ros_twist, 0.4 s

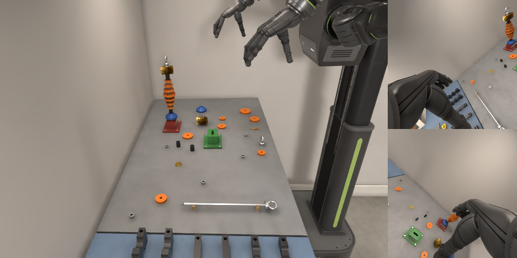R 435 62 460, 0 0 -100, 100 0 0, 81, tips 13 -10 103, 18 89 104, 3 90 105, -11 90 102, -24 88 86. L 374 456 474, 0 0 -100, -100 0 0, 81, tips 13 10 103, 18 -89 104, 3 -90 105, -11 -90 102, -24 -88 86. Base. Camera 521 1119 663, 5 -87 -49, -100 -4 -4

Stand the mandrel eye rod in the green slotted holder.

right_twist: {linear: {x: 0.000, y: 0.001, z: 0.000}, angular: {x: 0.00, y: 0.00, z: 0.00}}
right_gripper: {position: 0.081}
right_thumb: {thumb_x: 0.000, thumb_y: 0.000, thumb_z: 0.000}
right_index: {index_x: 0.000, index_y: 0.000, index_z: 0.000}
right_middle: {middle_x: 0.000, middle_y: 0.000, middle_z: 0.000}
right_ring: {ring_x: 0.000, ring_y: 0.000, ring_z: 0.000}
right_little: {little_x: 0.000, little_y: 0.000, little_z: 0.000}
left_twist: {linear: {x: 0.000, y: 0.001, z: 0.000}, angular: {x: 0.00, y: 0.00, z: 0.00}}
left_gripper: {position: 0.081}
left_thumb: {thumb_x: 0.000, thumb_y: 0.000, thumb_z: 0.000}
left_index: {index_x: 0.000, index_y: 0.000, index_z: 0.000}
left_middle: {middle_x: 0.000, middle_y: 0.000, middle_z: 0.000}
left_ring: {ring_x: 0.000, ring_y: 0.000, ring_z: 0.000}
left_little: {little_x: 0.000, little_y: 0.000, little_z: 0.000}
cmd_vel: {linear: {x: 0.139, y: 0.231}, angular: {z: -0.026}}
